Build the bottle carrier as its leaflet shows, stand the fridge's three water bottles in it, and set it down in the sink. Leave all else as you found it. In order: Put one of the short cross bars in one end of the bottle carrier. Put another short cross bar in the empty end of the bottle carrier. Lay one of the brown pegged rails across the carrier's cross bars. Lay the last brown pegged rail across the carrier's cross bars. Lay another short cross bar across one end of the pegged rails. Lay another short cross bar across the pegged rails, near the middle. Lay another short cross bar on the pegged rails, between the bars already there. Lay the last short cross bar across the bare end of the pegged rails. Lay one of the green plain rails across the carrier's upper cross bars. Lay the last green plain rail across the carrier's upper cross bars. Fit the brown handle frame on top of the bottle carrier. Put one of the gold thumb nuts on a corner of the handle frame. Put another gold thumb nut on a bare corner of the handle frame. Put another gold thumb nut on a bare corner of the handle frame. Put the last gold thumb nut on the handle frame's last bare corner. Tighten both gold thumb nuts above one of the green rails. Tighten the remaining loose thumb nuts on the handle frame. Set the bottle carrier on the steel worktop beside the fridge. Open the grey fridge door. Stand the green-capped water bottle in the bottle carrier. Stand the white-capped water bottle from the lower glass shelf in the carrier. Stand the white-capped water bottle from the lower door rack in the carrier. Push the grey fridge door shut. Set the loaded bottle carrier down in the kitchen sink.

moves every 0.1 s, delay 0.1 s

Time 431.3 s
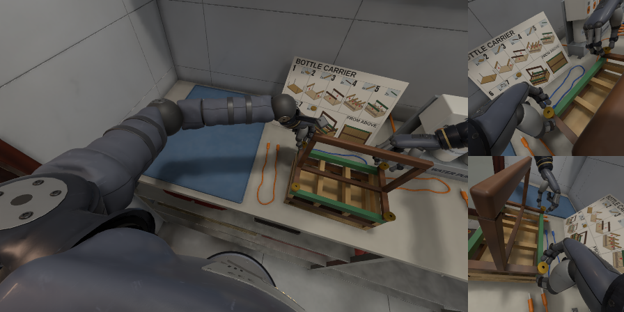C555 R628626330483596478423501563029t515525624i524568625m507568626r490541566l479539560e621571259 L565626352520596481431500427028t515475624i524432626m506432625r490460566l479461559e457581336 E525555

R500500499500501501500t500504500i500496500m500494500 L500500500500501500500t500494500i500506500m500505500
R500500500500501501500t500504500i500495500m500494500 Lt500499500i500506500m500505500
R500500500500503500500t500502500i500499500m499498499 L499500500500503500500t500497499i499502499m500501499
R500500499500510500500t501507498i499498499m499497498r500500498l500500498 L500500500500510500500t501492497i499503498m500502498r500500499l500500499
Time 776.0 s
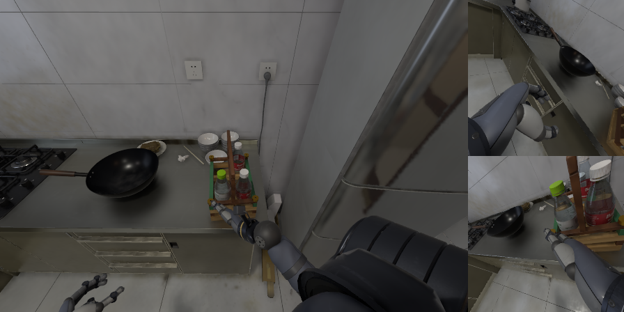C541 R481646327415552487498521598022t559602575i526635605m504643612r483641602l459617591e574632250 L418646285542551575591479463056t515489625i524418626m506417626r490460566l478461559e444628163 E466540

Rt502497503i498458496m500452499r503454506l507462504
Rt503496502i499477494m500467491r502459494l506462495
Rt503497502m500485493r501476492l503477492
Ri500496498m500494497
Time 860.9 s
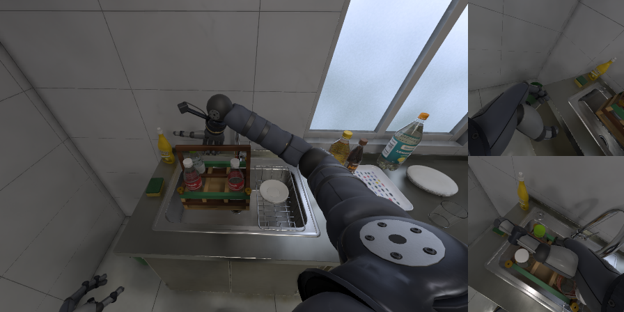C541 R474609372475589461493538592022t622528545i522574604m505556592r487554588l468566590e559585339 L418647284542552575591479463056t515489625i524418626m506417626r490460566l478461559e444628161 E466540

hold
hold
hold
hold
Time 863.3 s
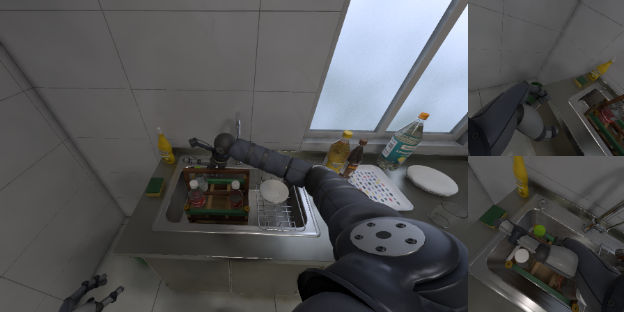C541 R475642373473588461491538592022t622528545i522574604m505556593r487554588l468566589e564597332 L418646284542552575591479463056t515489625i524418626m506417626r490460566l478461559e444628161 E466540

R501516500
R501512500
R501506500
R501499500
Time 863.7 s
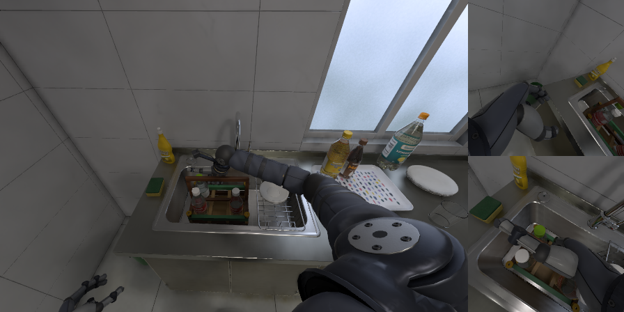C541 R475654373473588461491538592022t622528545i522574604m505556593r487554588l468566589e563601330 L418646284542552575591479463056t515489625i524418626m506417626r490460566l478461559e444628161 E466540

R501496500
R501495502
R501496503
R501495504
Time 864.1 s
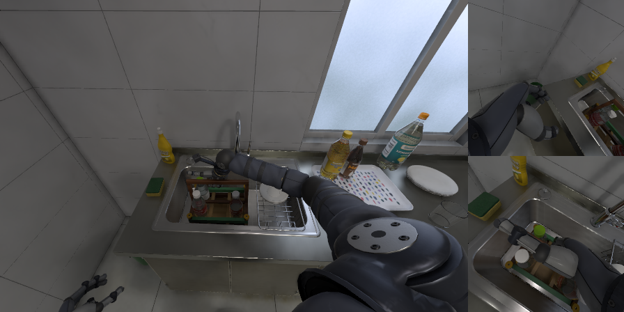C541 R475659374473588461491538592022t622528545i522574604m505556592r487554588l468566589e562603329 L418646284542552575591479463056t515489625i524418626m506417626r490460566l478461559e444628162 E466540

R501496504
R501496504
R501497504
R501497503
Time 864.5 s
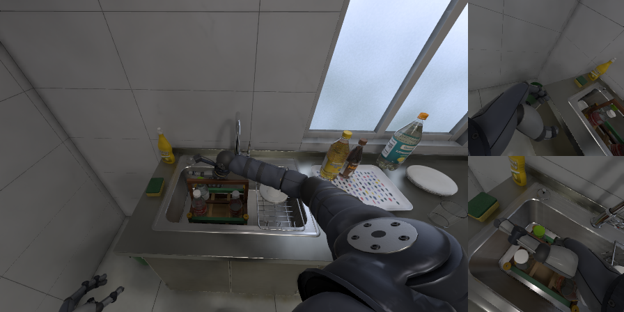C541 R475660376472588462491537593021t622528545i522573603m505555592r487553588l468565589e561603330 L418646284542552575591479463056t515489625i524418626m506417626r490460566l478461559e444628162 E466540

hold
hold
hold
R502498501
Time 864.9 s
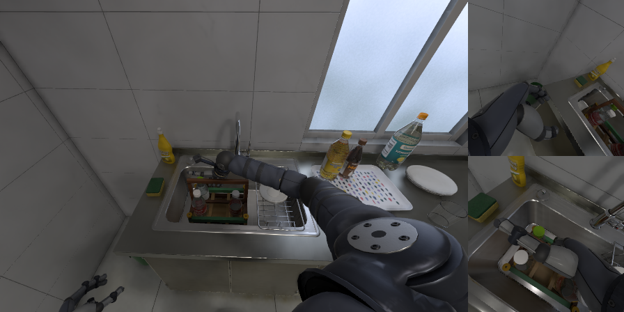C541 R475661377472589463491536593020t622528545i522572603m505554591r487553588l468565589e560603330 L418646284542552575591479463056t515489625i524418626m506417626r490460566l478461559e444628162 E466540

R502500501
R502502501m500500499
R502503501e501497502
Ri500500499
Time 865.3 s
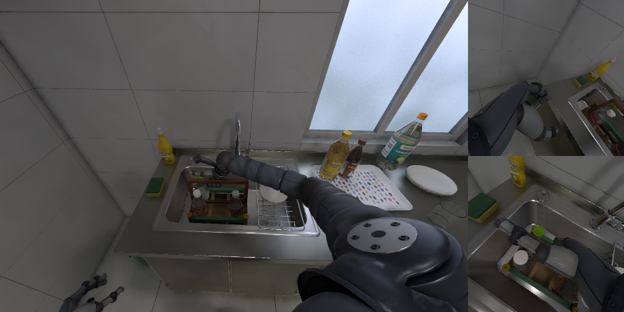C541 R475661378472589464491535593019t622528545i522571602m505553590r487553588l468565589e560604330 L418646284542551575591479463056t515489625i524418626m506417626r490460566l478461559e444628163 E466540

hold
hold
Rt482535524i501510503m500538522r500525517l500503502
Rt450564534i502511503m500543523r500529519
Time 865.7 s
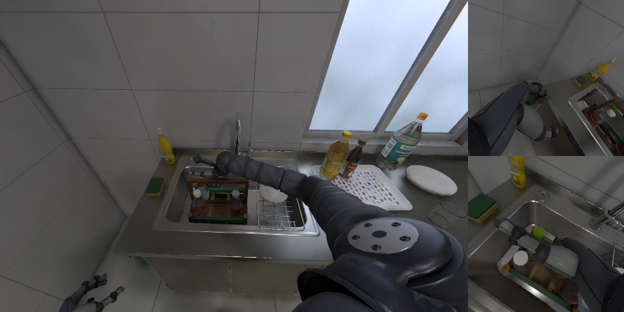C541 R475661378472589465491534594019t622528545i522571602m505553590r487553588l468565589e560603331 L418646284542551575591479463056t515489625i524418626m506417626r490460566l478461559e444628163 E466540

Rt450556528i502511502m499542514
Ri501503500m500506501r501508502
Ri499499500m500491498r500499499
Rt491506500i499497500m500488498r500497499
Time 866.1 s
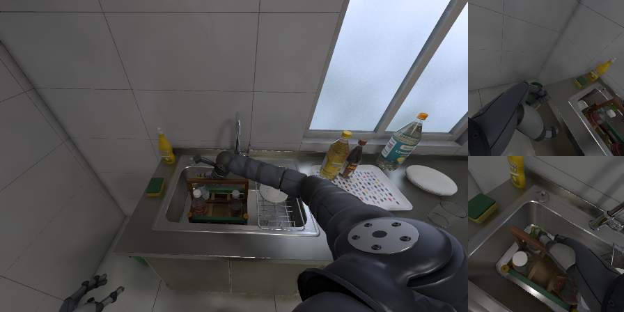C541 R475661378473590465491534594000t574590579i524583605m505596613r487581607l468568591e561603331 L418646284542551575591479463056t515489625i524418626m506417626r490460566l478461559e444628163 E466540

hold
hold
R500501500t498501500
R500501502
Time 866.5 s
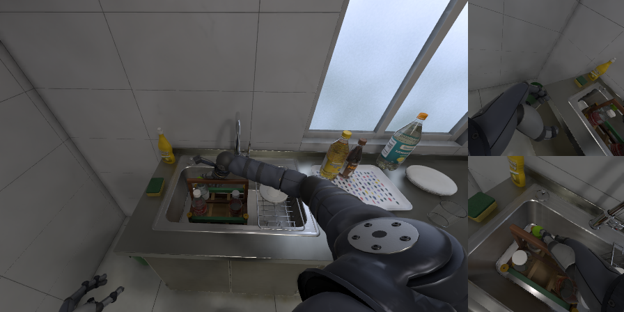C541 R475661378473590465491534594000t565596579i523580605m505585611r487579606l468568591e561603331 L418646284542551575591479463056t515489625i524418626m506417626r490460566l478461559e444628163 E466540

R500501505
R501501507
R501501509
R501500513
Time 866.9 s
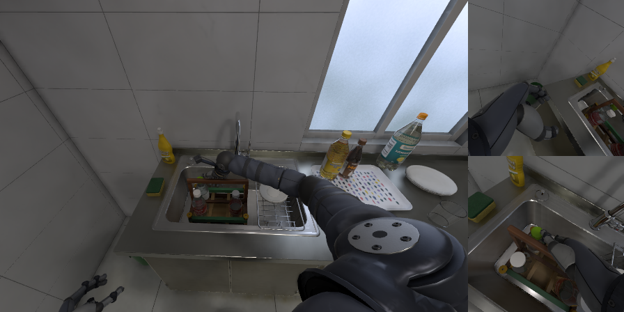C541 R476662380473590464491535593000t565596579i523580605m505584611r487579606l468568591e560603331 L418646284542551575591479463056t515489625i524418626m506417626r490460566l478461559e444628163 E466540

R500495515
R500486515
R500474510
R500461504
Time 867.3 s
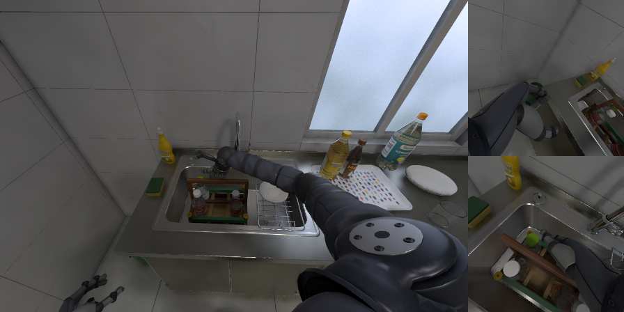C541 R476660386473589464491535593000t565596579i523580605m505584611r487579606l468568591e557601333 L418646284542551575591479463056t515489625i524418626m506417626r490460566l478461559e444628163 E466540

R501455493
R503454482
R504458470
R506462460e524488500
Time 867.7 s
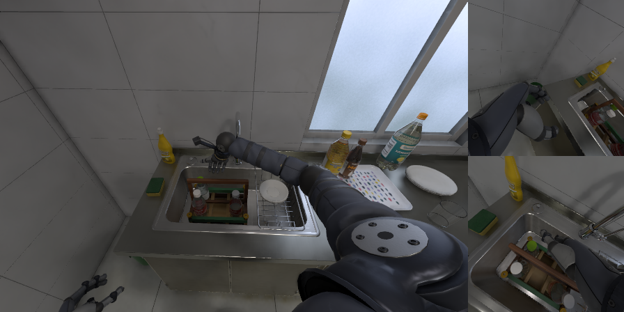C541 R476642383473590465491534594000t565596579i523580605m505584611r487579606l468568591e561596335 L418646284542551575591479463056t515489625i524418626m506417626r490460566l478461559e444628163 E466540

R507466453e524490498
R508467451
R507468451
R507468452
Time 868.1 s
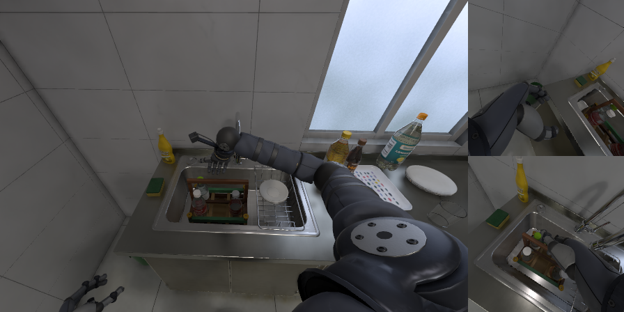C541 R479627365473590465492534594000t565596579i523580605m505584611r487579606l468568591e570592334 L418646285542551575591479463056t515489625i524418626m506417626r490460566l478461559e444628163 E466540

R506473458
R504480469
R503489482
R501496493
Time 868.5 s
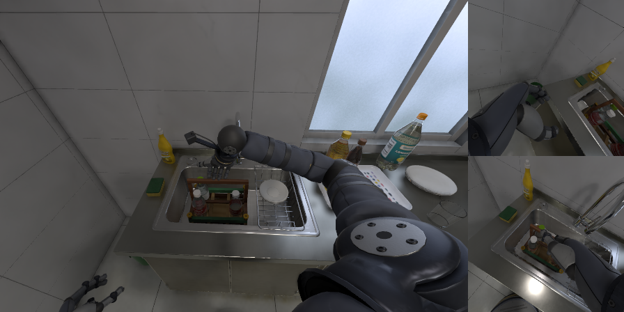C541 R482616348473590465492534594000t565596579i523580605m505584611r487579606l468568591e574590334 L418646285542551575591479463056t515489625i524418626m506417626r490460566l478461559e444628163 E466540

hold
hold
hold
hold
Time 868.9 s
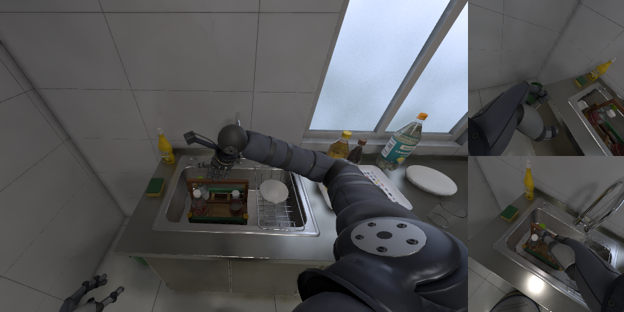C541 R482615346473590465491534594000t565596579i523580605m505584611r487579606l468568591e574590334 L418646284542551575591479463056t515489625i524418626m506417626r490460566l478461559e444628163 E466540

hold
hold
hold
hold
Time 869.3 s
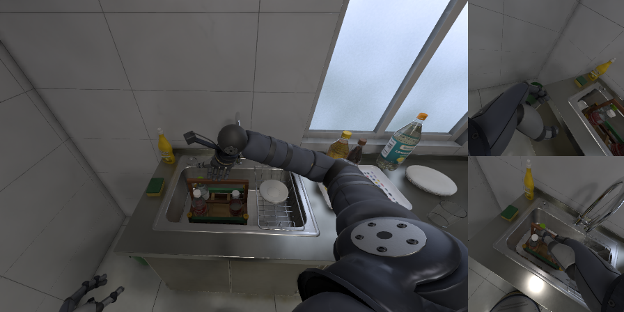C541 R482615346473590465491534593000t565596579i523580605m505584611r487579606l468568591e574590334 L418646284542551575591479463056t515489625i524418626m506417626r490460566l478461559e444628163 E466540

hold
hold
hold
hold
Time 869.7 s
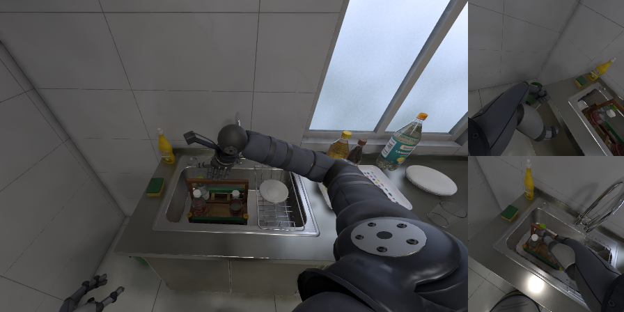C541 R482615346473590465491534593000t565596579i523580605m505584611r487579606l468568591e574590334 L418646284542551575591479463056t515489625i524418626m506417626r490460566l478461559e444628163 E466540

done
